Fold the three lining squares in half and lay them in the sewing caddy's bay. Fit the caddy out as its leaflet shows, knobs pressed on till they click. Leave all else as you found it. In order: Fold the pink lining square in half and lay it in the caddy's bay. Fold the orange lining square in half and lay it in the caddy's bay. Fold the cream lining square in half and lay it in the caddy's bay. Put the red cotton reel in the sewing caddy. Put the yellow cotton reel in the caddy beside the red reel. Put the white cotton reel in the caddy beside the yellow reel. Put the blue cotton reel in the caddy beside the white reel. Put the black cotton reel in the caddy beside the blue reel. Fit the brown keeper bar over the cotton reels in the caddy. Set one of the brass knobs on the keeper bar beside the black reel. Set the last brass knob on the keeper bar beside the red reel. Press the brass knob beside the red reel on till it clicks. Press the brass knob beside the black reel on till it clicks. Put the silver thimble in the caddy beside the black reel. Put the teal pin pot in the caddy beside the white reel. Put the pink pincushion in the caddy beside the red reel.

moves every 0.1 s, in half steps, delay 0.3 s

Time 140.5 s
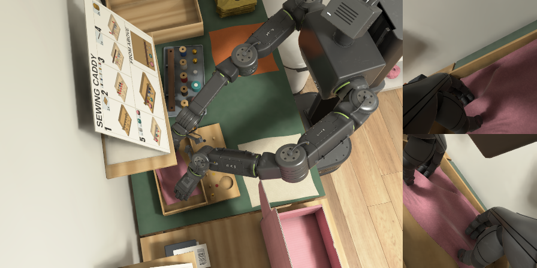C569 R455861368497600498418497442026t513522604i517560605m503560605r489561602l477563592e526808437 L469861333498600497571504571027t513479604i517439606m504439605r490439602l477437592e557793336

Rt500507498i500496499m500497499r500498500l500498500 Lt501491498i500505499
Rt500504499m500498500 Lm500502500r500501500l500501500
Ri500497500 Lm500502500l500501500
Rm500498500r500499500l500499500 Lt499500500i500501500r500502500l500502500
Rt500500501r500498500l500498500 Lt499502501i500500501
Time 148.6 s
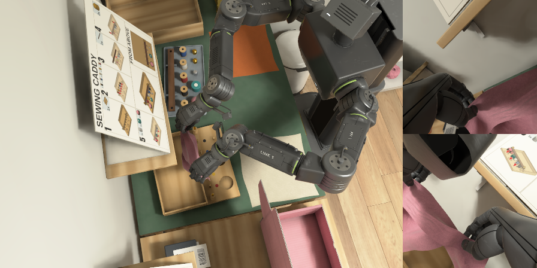C569 R475809373480597490413477456000t514537602i518550605m503550605r489546603l477547592e514778463 L484811335481597488581523553000t514462602i517450604m504450604r490453602l476451591e582769323

hold
hold
hold
hold
hold
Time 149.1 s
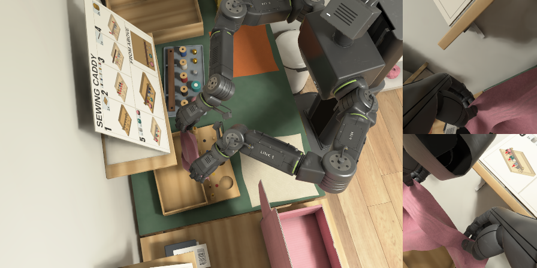C569 R475808373480597490413477455000t514537602i518550605m503550605r489546603l477547592e514778463 L484811335481597488581523553000t514462602i517450604m504450604r490453602l476451591e582769323

hold
hold
hold
hold
hold
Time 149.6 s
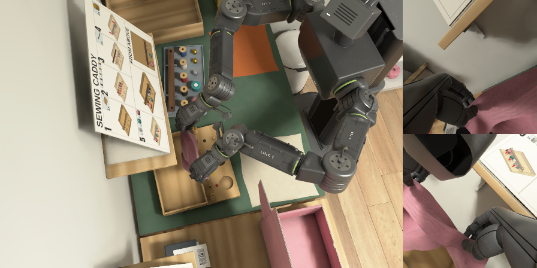C569 R475808373480597490413477455000t514537602i518550605m503550605r489546603l477547592e514778463 L484811335481597488581523553000t514462602i517450604m504450604r490453602l476451591e582769323

hold
hold
hold
R503498507 L503498507502502500500
R504496513e500492508 L504496513504502503500
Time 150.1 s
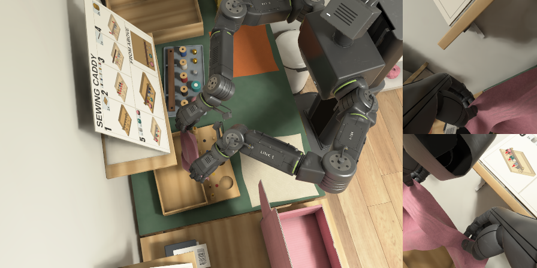C569 R475808373480597490413477455000t514537602i518550605m503550605r489546603l477547592e514778463 L484811335481597488581523553000t514462602i517450604m504450604r490453602l476451591e582769323

R503492523500502500500e499486516 L504496519507504504500
R504488529500502498500e501476525 L505494527511506504500
R505486538e500474531 L505494534514508503500
R506484542501502496500e499476535 L507494538516508503500
R505484544e499480536 L508496542517508506500
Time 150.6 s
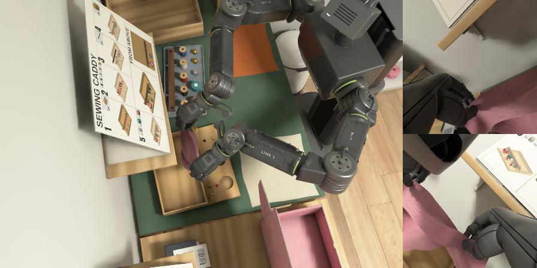C569 R475808375480597490413478456000t514537602i518550605m503550605r489546603l477547592e514775466 L485811338479597492582522552000t514462602i517450604m504450604r490453602l476451591e583770322

R507484544501502496500e501476535 L508496542519510506500
R507484544e505468536 L508496542519510506500
R508482542501502496500 L508496542519510506500
R506482542e508470532 L508498542519510506500
R506484540503502496500e511468529 L507498544519510506500
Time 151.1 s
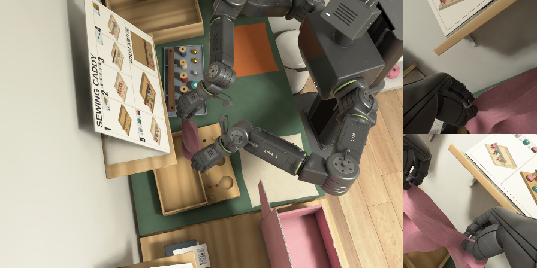C569 R476805383482598491412479457000t514537602i518550605m503550605r489546603l477547592e514770474 L486810346476597505585518550000t514462602i517450604m504450604r490453602l476451591e584771321

R507482538 L508500542520510504500
R509482538503504496500 L508500540520508504500
R509482536 L508500540521508506500
R509482535 L506500542521508506500
R509482535500500498500e509482528 L508502542522506504500
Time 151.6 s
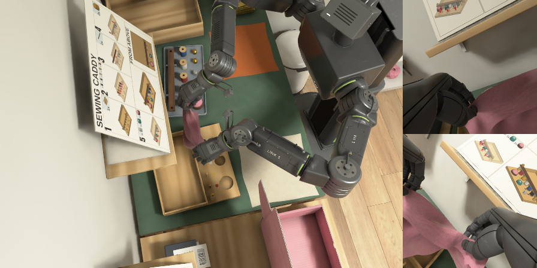C569 R477801391484598492411482458000t514537602i518550605m503550605r489546603l477547592e516764481 L487810355473594520588515546000t514462602i517450604m504450604r490453602l476451591e586773319

R511482535e513474527 L508506542522506504500
R511482535501500496500e515474527 L510506541522506504500
R513480535 L510508541519506506500
R512480533503500496500 L510510541519506506500e501510496
R512480533 L508512540522506504500
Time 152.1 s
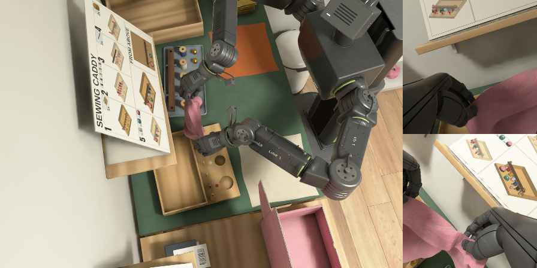C569 R479798398485599493411483458000t514537602i518550605m503550605r489546603l477547592e518759487 L488811364471589536589511544000t514462602i517450604m504450604r490453602l476451591e586775318

R510482531503500496500 L508514540522506504500
R511482529e510486520 L507514538522506504500
R507482524e513482517 L505514538522506504500
R508482520500500498500e516480513 L503514537522506504500
R507484516 L501514537522506504500
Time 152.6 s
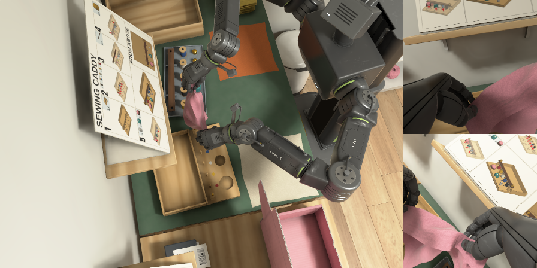C569 R481794404487599494410486458000t514537602i518550605m503550605r489546603l477547592e520757493 L489813372470582550591508542000t514462602i517450604m504450604r490453602l476451591e586778317

R505486515501500496500 L499512536521504506500
R502488513 L499512536521504506500
R502488511 L499514535521504506500
R502488511 L497514534521504506500
R502488511502500500500 L497514534522504504500
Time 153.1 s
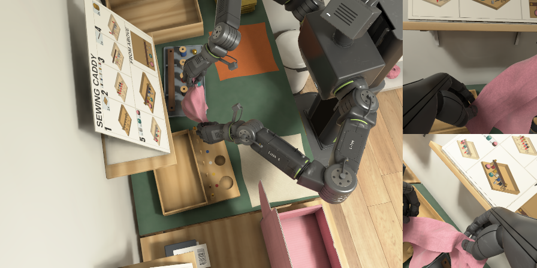C569 R482791408489599494410488458000t514537602i518550605m503550605r489546603l477547592e522754495 L489816380469572562592505539000t514462602i517450604m504450604r490453602l476451591e585783317

R502488509 L497514534522504504500
R502490509 L497514534522504504500
R503490507500500498500 L496514532521504506500
R503490507 L496514532519504506500e482530507
R503492505 L496514528519504506500e487528504
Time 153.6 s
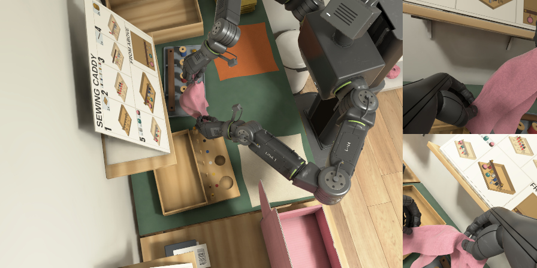C569 R482789409489599495410488458000t514537602i518550605m503550605r489546603l477547592e523753496 L488819387469560574593502537000t514462602i517450604m504450604r490453602l476451591e583789317

R503492505 L497512526518502504500
L498510520514502503500
R502496502e507492497 L499508516510502502500
hold
hold
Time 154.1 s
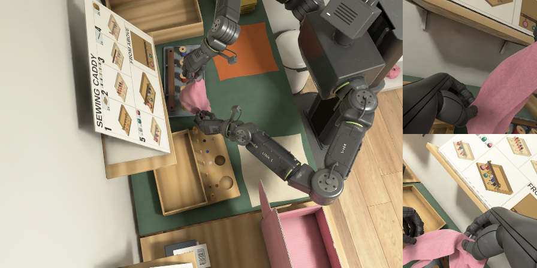C569 R483788410490599495410489458000t514537602i518550605m503550605r489546603l477547592e523752497 L487821393469549581594500535000t514462602i517450604m504450604r490453602l476451591e580795318

hold
hold
hold
hold
hold
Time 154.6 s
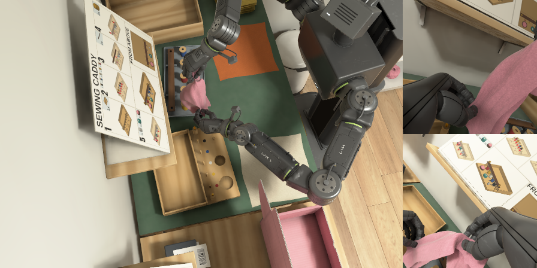C569 R482787410490599495410489458000t514537602i518550605m503550605r489546603l477547592e524751497 L487822394470547583594500534000t514462602i517450604m504450604r490453602l476451591e580796318

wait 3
Lt500499500i500501500m500499500r499498501l500499501
Lt499512503i500491502m500489502r499488502l499489502
Lt499530504i500476502m500478502r499475502l499476500
Lt499538502i500471501m500475501r500471500l500473497
Lm500479499l499481497
Lr501488498l502491498
Ll502497499
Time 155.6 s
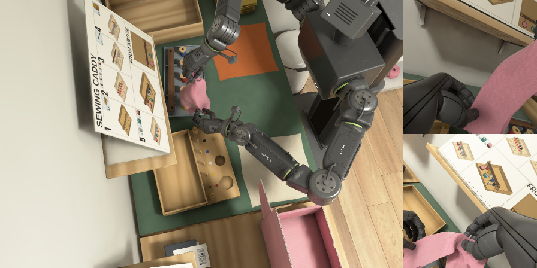C569 R482787410490599495410489458000t514537602i518550605m503550605r489546603l477547592e524751497 L487822394470547583594500534032t513480605i518435607m504435606r489436604l475434593e580796318

Ll502498499
hold
hold
hold
hold
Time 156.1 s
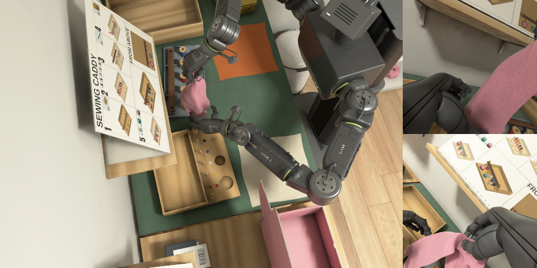C569 R482787410490599495410489458000t514537602i518550605m503550605r489546603l477547592e524751497 L487822394470547583594500534070t512502604i518420606m504419605r490419602l477420590e580796318

hold
hold
hold
hold
hold
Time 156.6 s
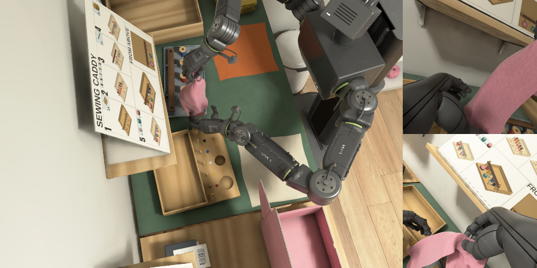C569 R482787410490599495410489458000t514537602i518550605m503550605r489546603l477547592e524751497 L487822394470547583594500534070t512502604i518420606m504419605r490419602l477419589e580796318

L502502502
L502504502
L502504502
L502504500
L502504500
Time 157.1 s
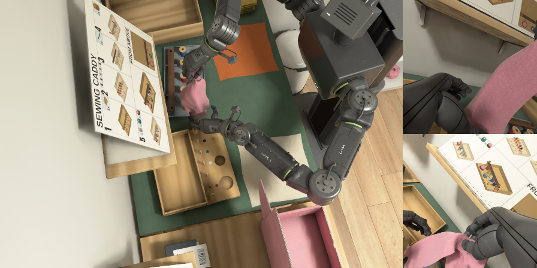C569 R482787410490599495410489458000t514537602i518550605m503550605r489546603l477547592e524751497 L487822394470547583594500534070t512502604i518420606m504419605r490419602l477419589e580797318

L502504500
L502504502
L502504502
L502506502
hold
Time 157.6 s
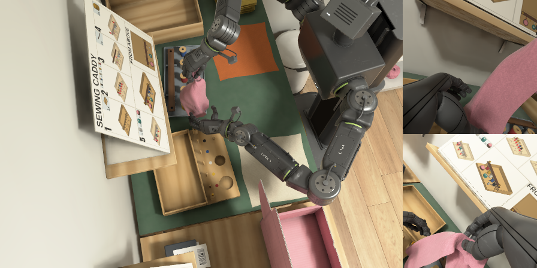C569 R482787410490599495410489458000t514537602i518550605m503550605r489546603l477547592e524751497 L487823394470547583594500534070t512502604i518420606m504419605r490419602l477419589e580797318

hold
hold
hold
hold
hold
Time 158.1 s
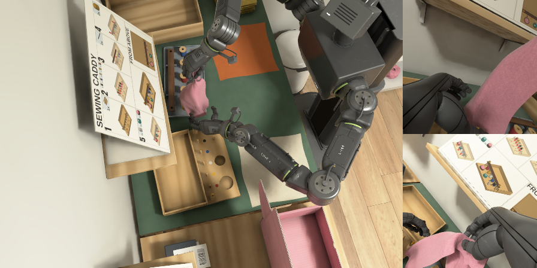C569 R482787410490599495410489458000t514537602i518550605m503550605r489546603l477547592e524751497 L487824394470547583594500534070t512502604i518420606m504419605r490419602l477419589e580798318

hold
hold
L502500502502500500500t500506500i500494499m500494500r500494500l500495498
L500500500t500509499i500491498m500491500r500492500l499493496
L500500500505500503500i500492499r500492500
L498500500507500504500
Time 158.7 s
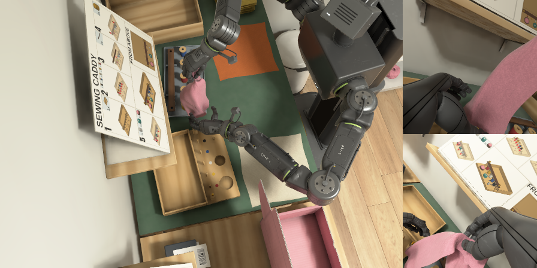C569 R482787410490599495410489458000t514537602i518550605m503550605r489546603l477547592e524751497 L487824394470547583594500534072t512503604i518419606m503418605r490418603l477418589e580798318

L498502502509502504500
L497504504511502504500
L495504503513502505500
L497504505513502505500
L494504507511500504500
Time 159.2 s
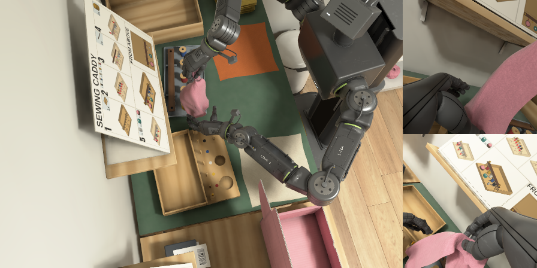C569 R482787410490599495410489458000t514537602i518550605m503550605r489546603l477547592e524751497 L486825394469542586594500534081t512511603i518411604m503411605r490410602l477415587e580801318

L493504513511500504500
L492506521509500504500
L493506525507500504500
L493504525
L496502522
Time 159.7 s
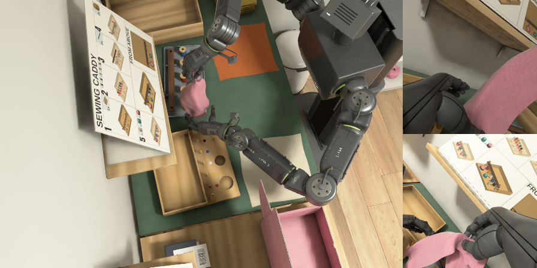C569 R482787410490599495410489458000t514537602i518550605m503550605r489546603l477547592e524751497 L484826396469533589594500533081t512511603i518411604m503411605r490410602l477415587e579808319

L497502514502500500500
L500500508
hold
hold
Lt500497501i500502501m500503500r500503500l500499500
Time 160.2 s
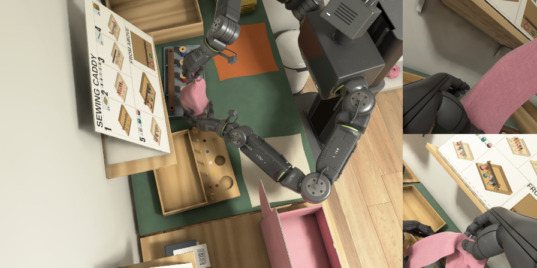C569 R482787410490599495410489458000t514537602i518550605m503550605r489546603l477547592e524751497 L483826399469531590594500533081t512511603i518411604m503411605r490410602l477415587e577812321

Lt500496501i500505501m500502500
Lt500498501m500502500l500501501
Lt500498500i500502500m500503500r500503500
Lt500494501i500501500m500504500r500507500l500505503
Lt500498501i500496499m500502500r500501500l500501500
Lt500498501r500504500l500502501
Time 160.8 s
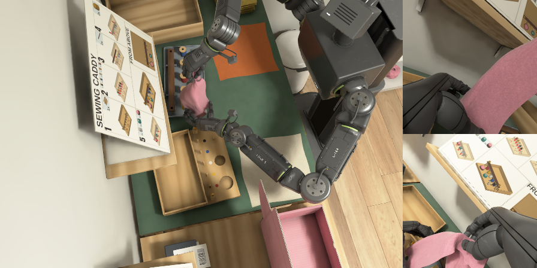C569 R482787410490599495410489458000t514537602i518550605m503550605r489546603l477547592e524751497 L483826400469531590594500533080t512508604i517419607m503413605r490413603l477415588e577812321

Lt500496501i500498499m500501500
Lt500490502i500504501m500503501
Lt500502499i500499499m500501500r500497500l500498499
Lt500502500i500498500m500501500r500500499l500501500
Lt500499500i500501500m500502500r500503500l500502501
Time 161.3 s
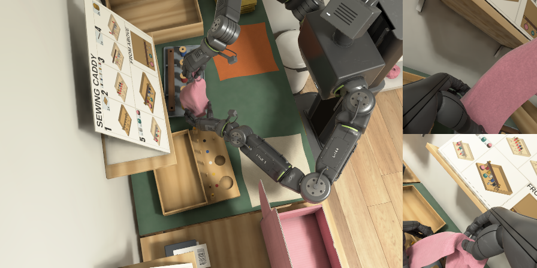C569 R482787410490599495410489458000t514537602i518550605m503550605r489546603l477547592e524751497 L483826400469531590594500533071t512501606i517418606m504416605r490419603l477418589e577812321

Lt500501499i500501499m500501500r500501500l500500501
L504498503t501500500i501500500r500503500l500501500
Lt500496500i500501500m500502500
Lt500489501i500505501m500504500r500503500l500501501
hold
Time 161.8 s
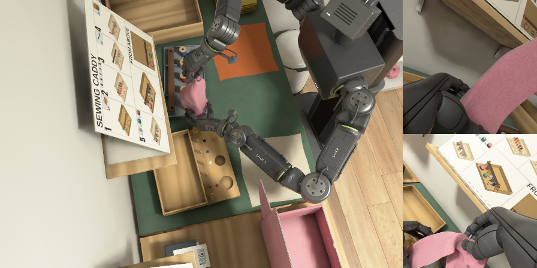C569 R482787410490599495410489458000t514537602i518550605m503550605r489546603l477547592e524751497 L483826400469531590594500533071t513501605i518418606m504418605r490420602l477420590e577812321

Lt500492500i500505500m500503500r500502500l499499500
Lt500495500i500503500m500502500r500502500l500501500
L504500501i500503500m500503500r500503500l500502501
Lt500497499i500503500m500503500r500503500l500503501
Lm500503500r500503500
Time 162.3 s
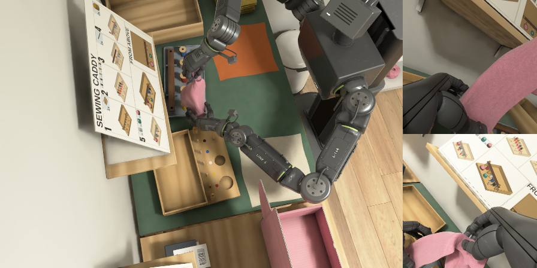C569 R482787410490599495410489458000t514537602i518550605m503550605r489546603l477547592e524751497 L483826400469531590594500533054t513490606i518424606m504423605r490423602l477422591e577812321

Lt500497499i500503500m500503500r500503500l500503500
L504498503t500494498i500506499m500507499r500507500l500506500
Lt500493499i500507499m500507500r500507500l500507500
Lt501493499i500507499m500507500r500507500l500506500
Lt500494499i500506499m500507500r500508500l500507500
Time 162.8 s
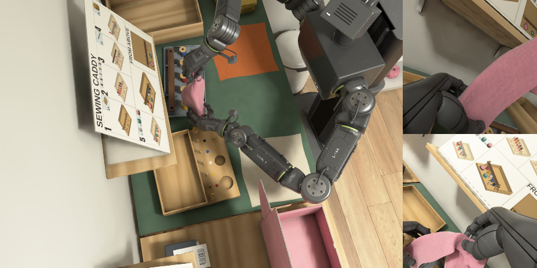C569 R482787410490599495410489458000t514537602i518550605m503550605r489546603l477547592e524751497 L484826400469531590594500533044t513485605i517429606m504428605r490429602l477428592e577812321

Lt500495499i500506499m500507499r500508500l500507500
L504498503t500498500r500507500l500507500
Lt500496500i500504500m500504500r500505500l500505500
Lt500499500m500503500l500504500
Lr500503500l500503500
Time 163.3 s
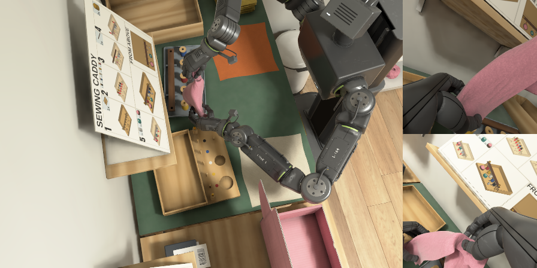C569 R482787410490599495410489458000t514537602i518550605m503550605r489546603l477547592e524751497 L484826400469531590594500533025t513476603i517439605m504439604r490441602l477439592e577812321

Lt500497500i500503500m500504500r500503500l500503500
L504500501t500499500i500502500m500503500r500503500
Lt500495499i500504500m500503500r500503500l500502500
Lt500493498i500505499m500503499r500503500l500503500
hold
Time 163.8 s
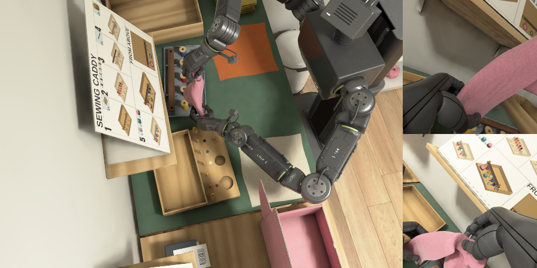C569 R482787410490599495410489458000t514537602i518550605m503550605r489546603l477547592e524751497 L484826400469531590594500533018t513474603i517443605m504444605r490446602l477444592e577812320

Lt500495499i500504499m500503500r500502500l500503500
L504498503
Lt500498500i500502500m500502500r500502500
Lt500498500i500502500m500503500r500502500l500502500
Lt500498500
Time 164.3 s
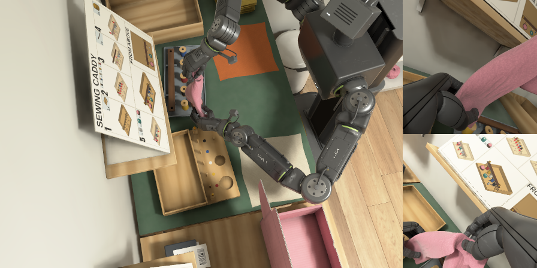C569 R482787410490599495410489458000t514537602i518550605m503550605r489546603l477547592e524751497 L484826400469531590594500533006t513466602i517449604m504447604r490449602l477448592e578812320

Lt500497500i500502500r500502500l500502500
Li500502500m500502500r500503500l500502500
Lt500497499i500503500m500502500l500502500
L504500503m500503499r500503500l500502500
Lt501496498i500504499m500503499l501502500
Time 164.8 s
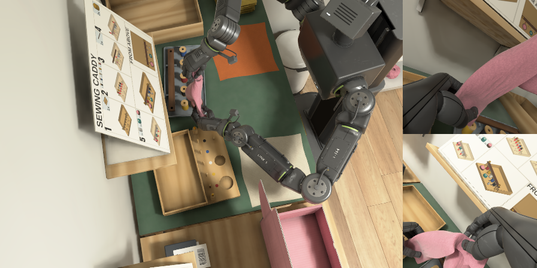C569 R482787410490599495410489458000t514537602i518550605m503550605r489546603l477547592e524751497 L485826400469531590594500533001t513464602i517451604m504450604r490452602l476450592e578812320

hold
L502498500
Ll500501500
hold
hold
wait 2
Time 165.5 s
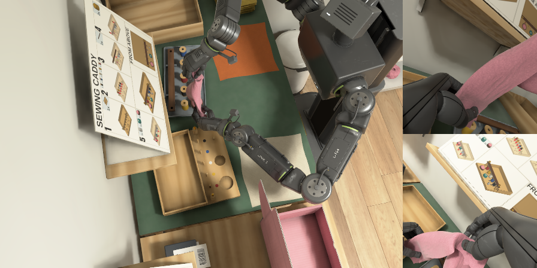C569 R482787410490599495410489458000t514537602i518550605m503550605r489546603l477547592e524751497 L485826400469531590594500533000t514464602i518452604m504452604r490455602l477454592e578812320

hold
L502496498498500500500
L505494495494498499500
R502500500 L507488487490498498500
L508484481484498497500
R502502500 L509480473480496496500e506440489
R502502500 L510478469479496494500
R502504500 L511476467477496493500
